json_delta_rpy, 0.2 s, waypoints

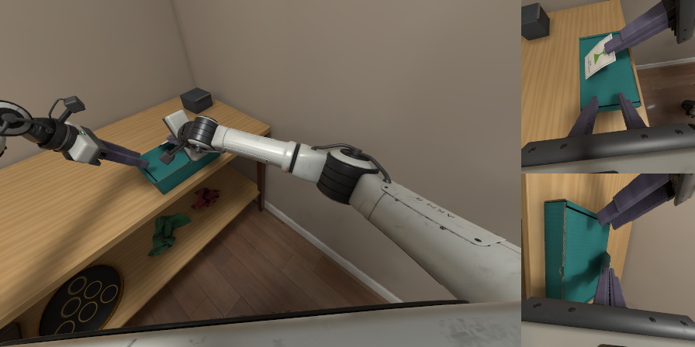R 626 255 139, 60 62 -50, 35 36 87, 0. L 562 352 113, 41 -36 -84, -69 -72 -3, 46. Base. Head -4 50. Camera 147 -5 508, 64 -5 -77, -7 -100 0

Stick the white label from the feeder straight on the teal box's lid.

{"right": {"position": {"x": -7.4, "y": -6.0, "z": -15.4}, "rotation": {"roll": 0.0, "pitch": 0.0, "yaw": -0.3}}, "left": {"position": {"x": 0.0, "y": -0.1, "z": 0.1}}, "base": {"forward": 0.0, "left": -0.1, "turn_left": 0.0}}
